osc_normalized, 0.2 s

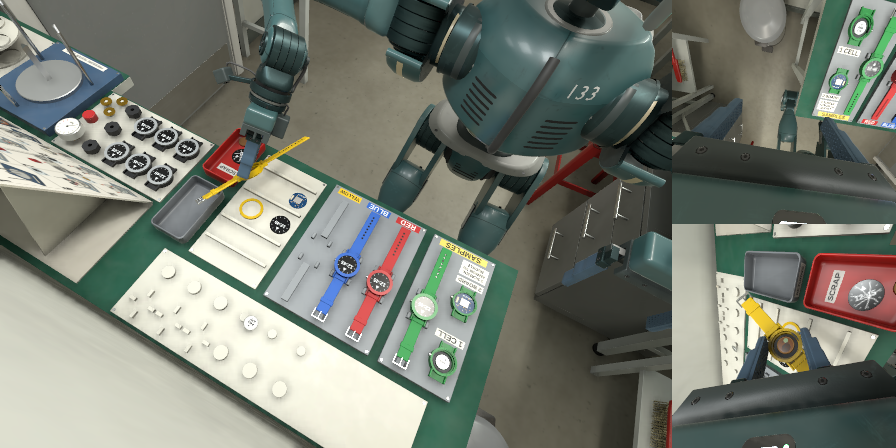R 394 -374 84, 58 -4 -82, -75 -43 -51, 45. L 343 232 179, 0 0 -100, 0 -100 0, 110. Base. Camera 676 -68 622, -44 -17 -88, -51 85 9

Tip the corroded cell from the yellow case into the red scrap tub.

[-0.107, -0.209, -0.010, 0.199, -0.014, -0.113, 0.38, 0.000, 0.000, 0.000, 0.000, 0.000, 0.000, -1.00, 0.000, 0.000, 0.000]
